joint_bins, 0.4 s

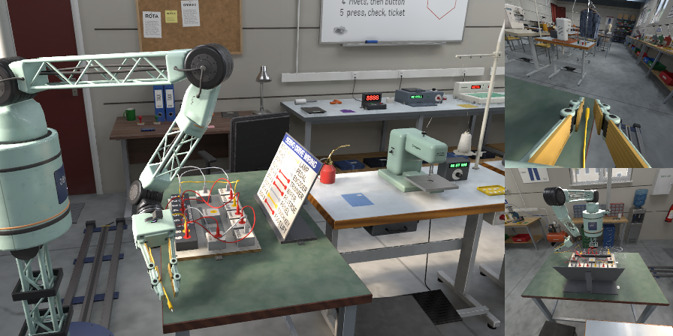R joints 22 81 133 -132 81 29, 470 -444 849, 15 -86 -50, -98 -17 0, 26. Torso joints 346. Base. Camera 489 -1459 1556, 20 92 -34, 98 -21 0

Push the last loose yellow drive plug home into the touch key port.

128 135 122 128 129 129 29 128 128 128 128
